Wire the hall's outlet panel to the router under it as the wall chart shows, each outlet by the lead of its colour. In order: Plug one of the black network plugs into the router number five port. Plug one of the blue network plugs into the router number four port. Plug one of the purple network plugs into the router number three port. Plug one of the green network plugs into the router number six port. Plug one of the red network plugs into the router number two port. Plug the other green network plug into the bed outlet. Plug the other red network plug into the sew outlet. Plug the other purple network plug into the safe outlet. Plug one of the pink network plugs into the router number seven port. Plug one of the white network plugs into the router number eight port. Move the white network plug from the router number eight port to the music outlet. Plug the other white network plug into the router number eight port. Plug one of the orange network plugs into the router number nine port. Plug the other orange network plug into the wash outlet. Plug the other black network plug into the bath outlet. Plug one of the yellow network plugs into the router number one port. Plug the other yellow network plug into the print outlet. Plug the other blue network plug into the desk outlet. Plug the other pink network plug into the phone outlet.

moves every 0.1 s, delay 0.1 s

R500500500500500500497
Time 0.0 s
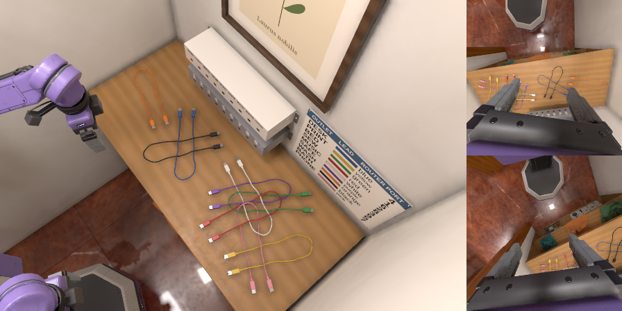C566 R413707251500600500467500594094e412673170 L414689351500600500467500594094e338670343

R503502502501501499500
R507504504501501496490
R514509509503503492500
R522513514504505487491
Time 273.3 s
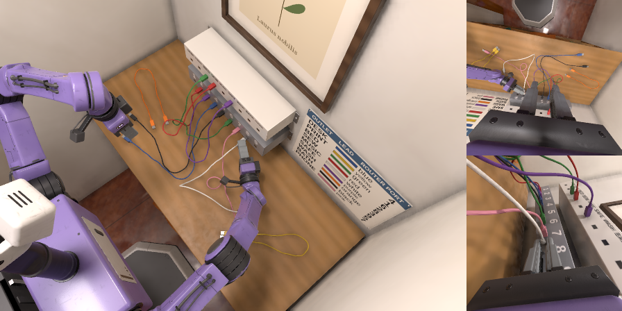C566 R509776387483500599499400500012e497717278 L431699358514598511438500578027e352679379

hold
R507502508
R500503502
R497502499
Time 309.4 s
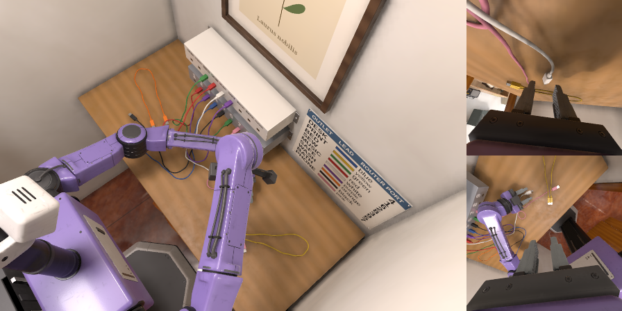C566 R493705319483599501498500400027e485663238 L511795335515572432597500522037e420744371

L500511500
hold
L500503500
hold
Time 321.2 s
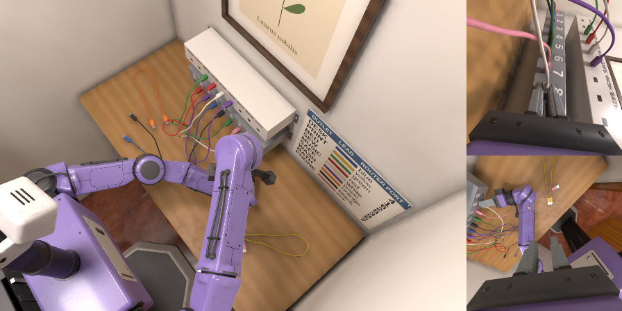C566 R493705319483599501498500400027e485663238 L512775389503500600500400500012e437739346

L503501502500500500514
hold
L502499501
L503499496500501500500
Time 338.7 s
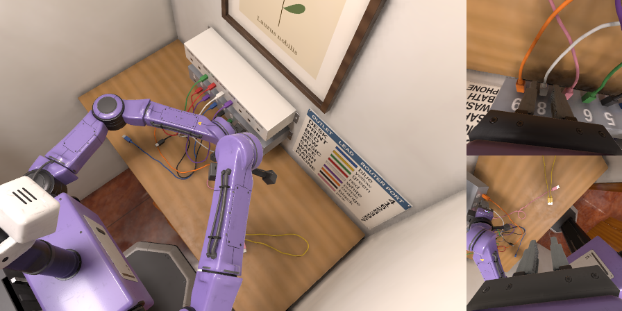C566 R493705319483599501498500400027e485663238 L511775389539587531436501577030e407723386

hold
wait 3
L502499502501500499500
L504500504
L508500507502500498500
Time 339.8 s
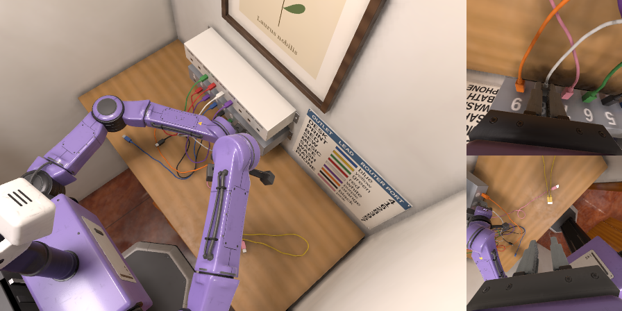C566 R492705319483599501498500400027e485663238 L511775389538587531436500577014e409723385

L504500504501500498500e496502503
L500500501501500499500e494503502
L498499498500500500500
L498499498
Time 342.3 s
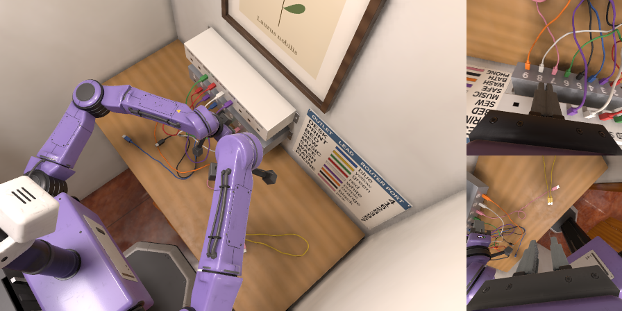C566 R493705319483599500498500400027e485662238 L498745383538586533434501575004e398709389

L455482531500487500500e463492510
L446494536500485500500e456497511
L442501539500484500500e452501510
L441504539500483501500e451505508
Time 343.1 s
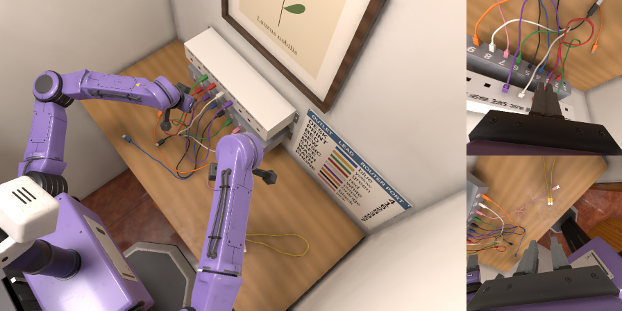C566 R493705319483598501498500400027e485663238 L464739406526587543413501549004e368707395

L440513538500483501500
L441515538500483501500
L443517537500484501500
L450523532500486500500
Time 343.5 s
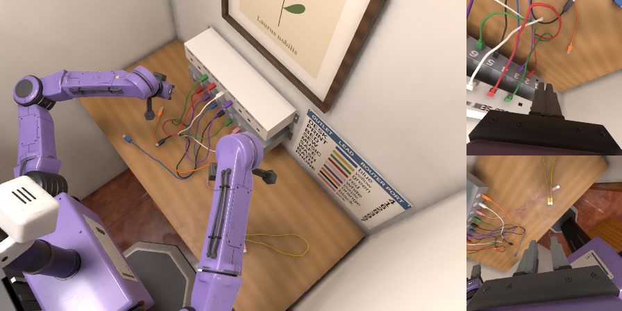C566 R493705319483599501498500400027e485663238 L443743420516587547405501531004e352712394

L459530526500488500500
L473540517
L485545509500496501500
L494549503
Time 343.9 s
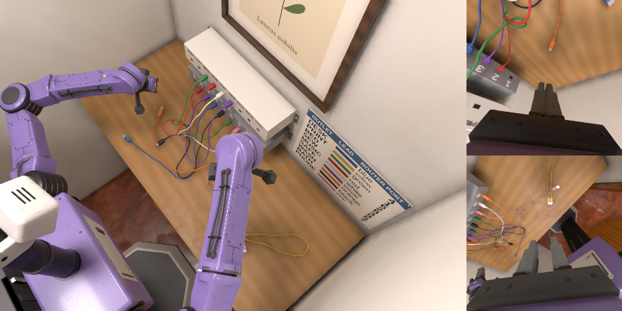C566 R493705319483599501498500400027e485663238 L428753430509587549401501516004e341717391

L498549501
L500549500
L500549499
L500548499
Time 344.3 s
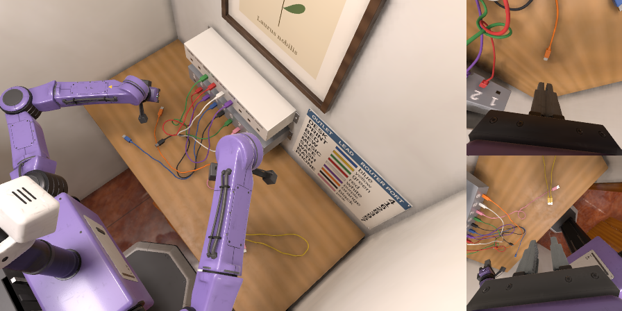C566 R493705319483599501498500400027e485663238 L426770431507587549401500515004e340720390

L499545499
L500535499
L500524499
L500513499
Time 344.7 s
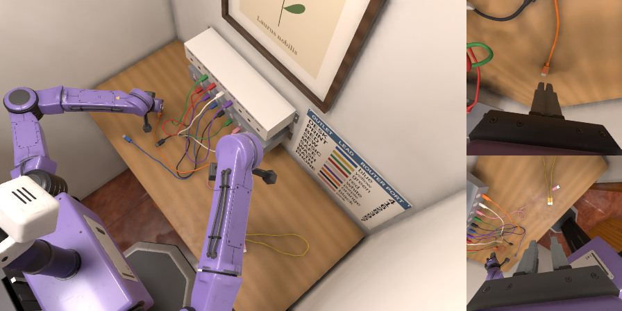C566 R493705319483599500498500400027e485663238 L426786431507587549401500515004e341722391

L500506500
L500502500
hold
hold
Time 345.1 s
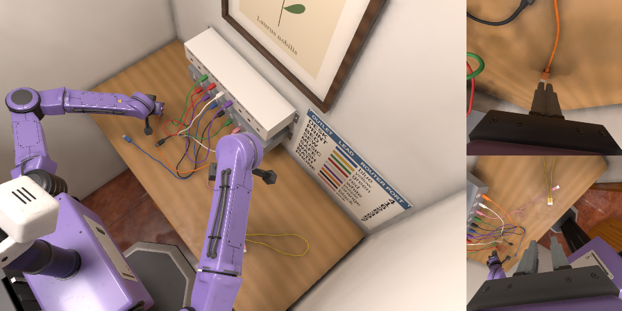C566 R493705319483599501498500400027e485663238 L426790431508587549401500515004e342723391

L500504501500501500500
L500509502500503500508
L501515503500506500500e499506499
L501518504499507500521
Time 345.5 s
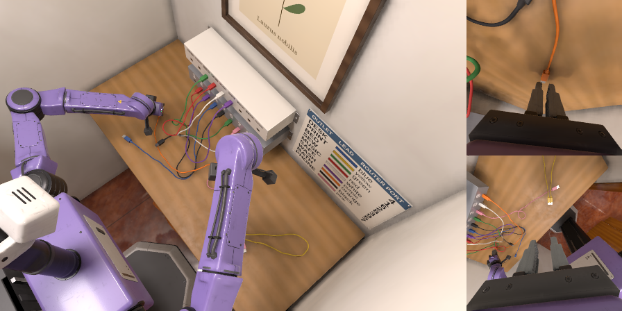C566 R493705319483599501498500400027e485663238 L426792431509587549402500517012e342723391

L501515504
L500509502500503500500
L500505500
hold
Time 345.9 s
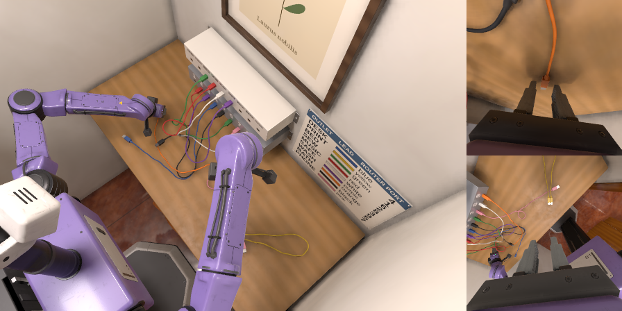C566 R493705319483599500498500400027e485663238 L427797433511587548403500523033e342724391

L500502500
hold
hold
hold
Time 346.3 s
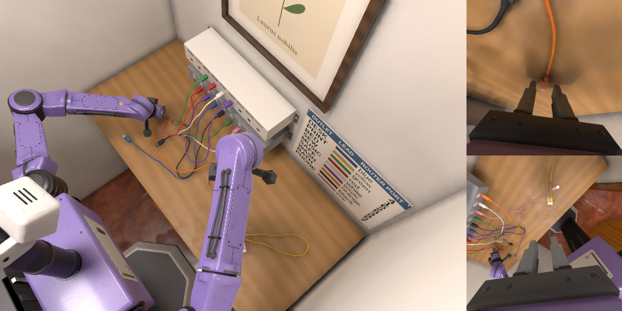C566 R493705319483599500498500400027e485663238 L427797433511587548403500523033e342725391

hold
L500502499
L500504499
L500507499
L500509500
L500508500
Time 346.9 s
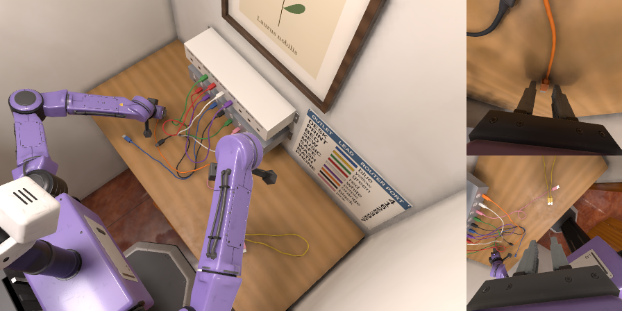C566 R493705319483599500498500400027e485663238 L427799432511587548403500523033e342725391

L500506500
hold
hold
hold
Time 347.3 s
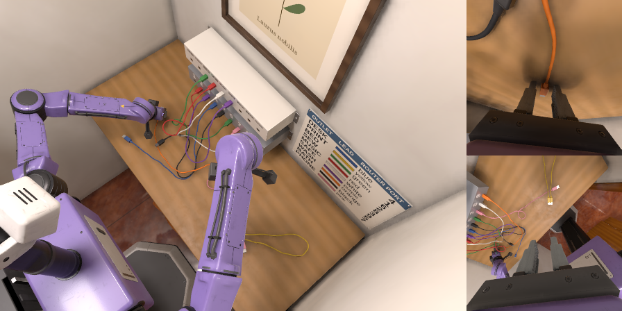C566 R493705319483599501498500400027e485663238 L427801433511587548403500523033e343725392

L500501500500501500467
hold
hold
hold
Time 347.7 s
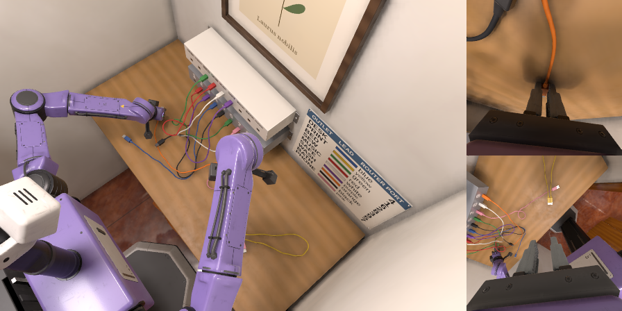C566 R493705319483599501498500400027e485663238 L427801432512587548403500524014e343725392

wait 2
L499498500
L499494500
L496484497498500500500
L491476493497501500500
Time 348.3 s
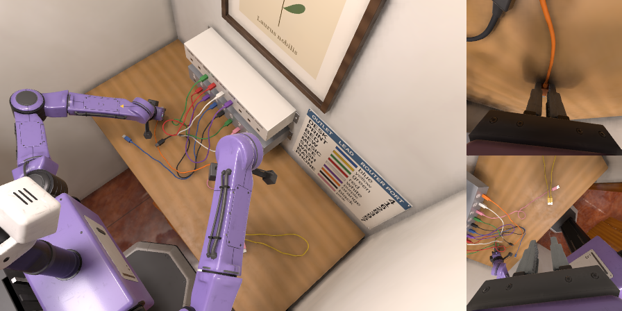C566 R493705319483599500498500400027e485663238 L427801432512587548403500524014e342725391

L479470485493502502500
L468469477490504503500
L459470469487505504500e459501475
L458471464486506504500e461502474
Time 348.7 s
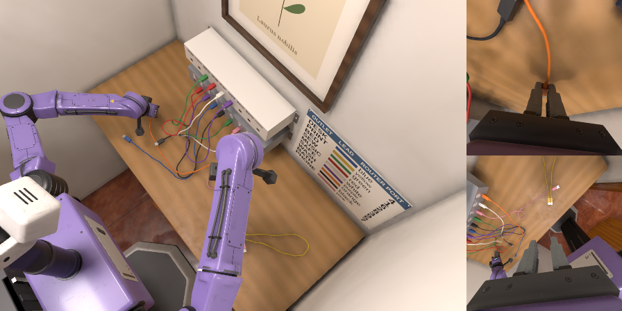C566 R493705319483598500498500400027e485663238 L420791428512590542404500526014e334725387

L470471459487506505500e472501479
L486470456489507504500e484499489
L506469452492508504500
L520468450493509503500
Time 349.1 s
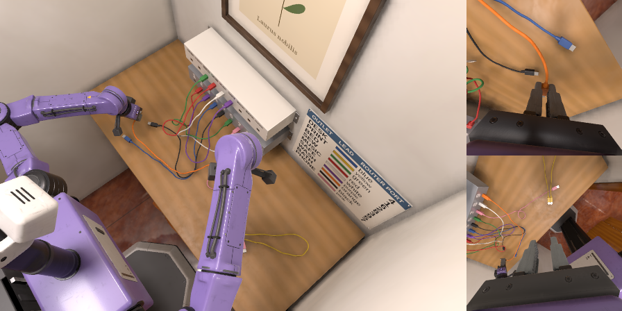C566 R493705319483599501498500400027e485662238 L409780415510596527406501533014e322725379

L528467448495509503500
L530467448495509502500
L532467449496509502500
L535467452497509502500
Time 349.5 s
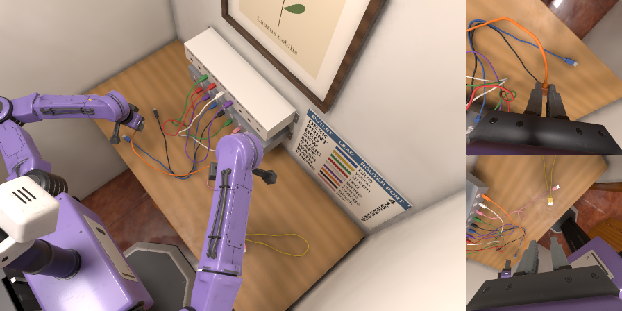C566 R493705319483599500498500400027e485663238 L417769397510598520410500543014e328723384

L540467457499510501500
L546468463501510499500
L552469469503510497500
L555470473505510496500e559477513
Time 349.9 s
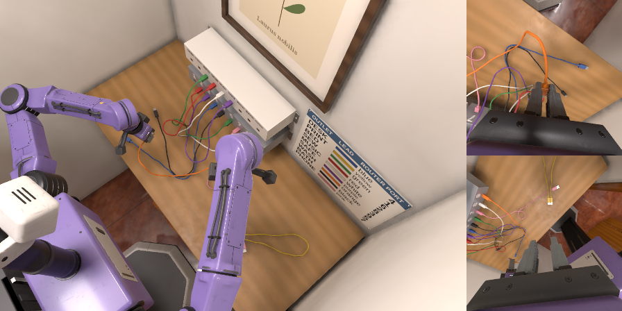C566 R493705319483599500498500400027e485663238 L430757381511598517415500553014e344716392

L557470476506510495500e560478508
L558471481506511494500e557481503
L560474492507510493500e552486500
L561477503507510493500e547492498
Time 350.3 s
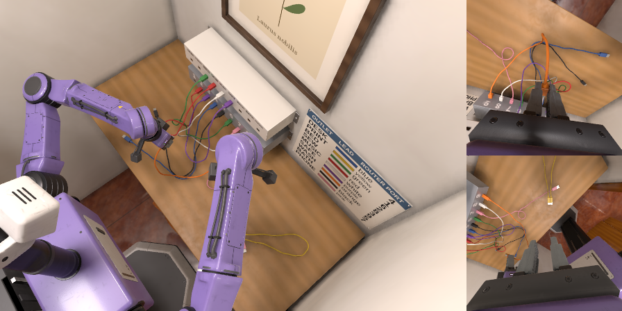C566 R493705319483599500498500400027e485663238 L449747372517596522423500563014e364708395

L562481515508509492500e543499497
L563483523508509491500e537504497
L561488529507508491500e535508496
L557492532507507492500e531511496
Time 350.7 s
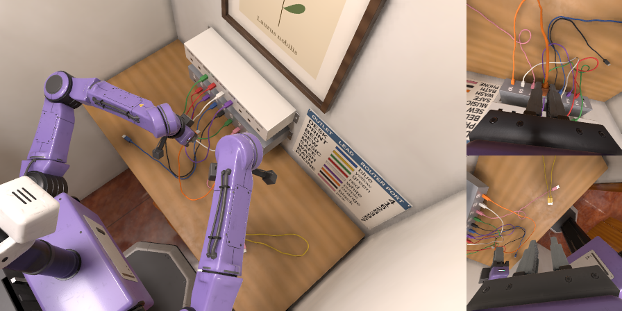C566 R493705319483599501498500400027e485663238 L471740375528592527430500572014e380706394

L551500533506506494500e528514496
L545507533505504495500e525515496
L538514530503502496500
L530516525
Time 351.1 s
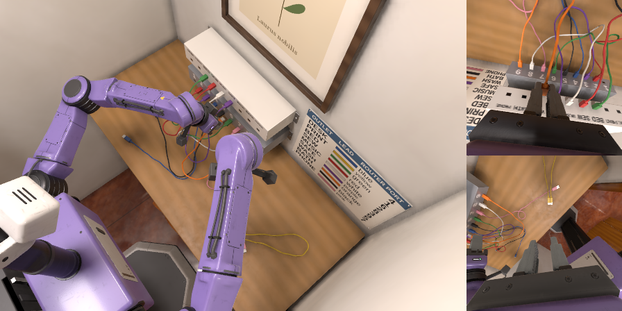C566 R493705319483599501498500400027e485663238 L490739386536588531436500577014e391710392

L521514517
L513509511
L506505506
hold
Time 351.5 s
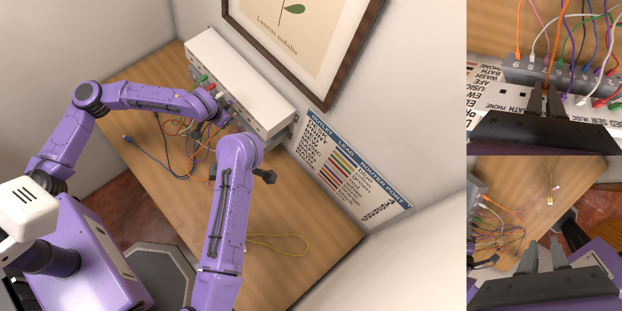C566 R493705319483599500498500400027e485662238 L498743393538587532436500577014e397713390

hold
hold
hold
hold
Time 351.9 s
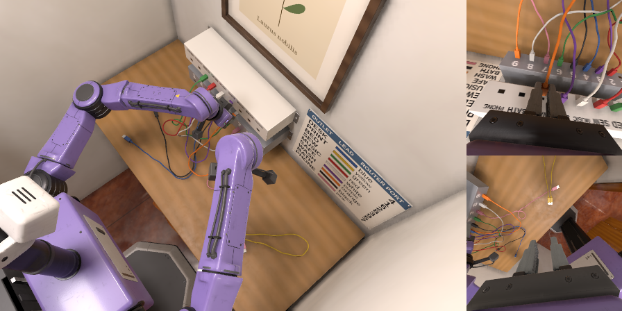C566 R493705319483599500498500400027e485662238 L499744394539587532436500577014e397713390

hold
hold
hold
hold
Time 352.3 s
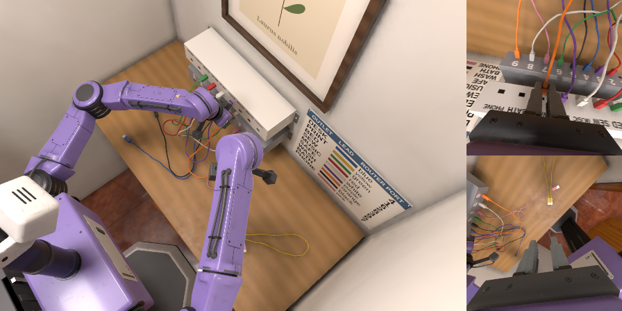C566 R493705319483599500498500400027e485662238 L499744394539587532436500577014e397713390

hold
hold
hold
L502500502500501500500
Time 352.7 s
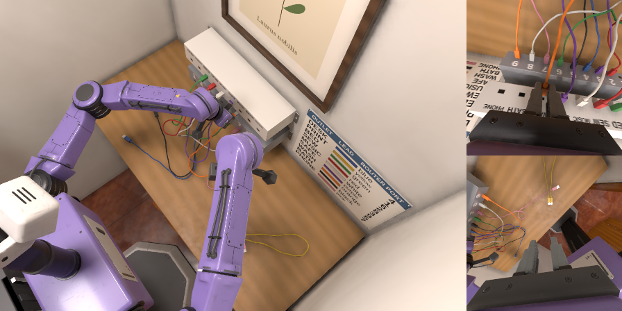C566 R493705319483599500498500400027e485662238 L499744394539587532436500577014e397713390

L505500504
L508500507
L510500508501500499500e509504497
L510500509
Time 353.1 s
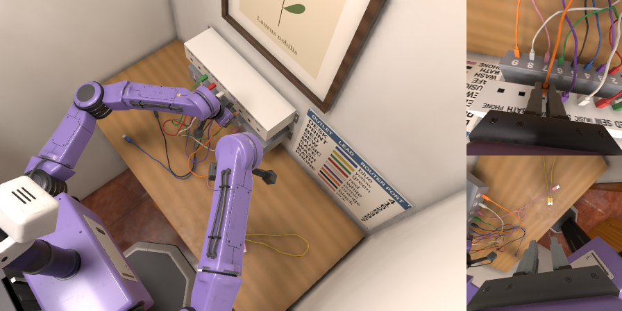C566 R493705319483599500498500400027e485662238 L500744395539587531437500578014e398713390

L511500509
L512500511501501498500
L513500512502500498500
L513500512
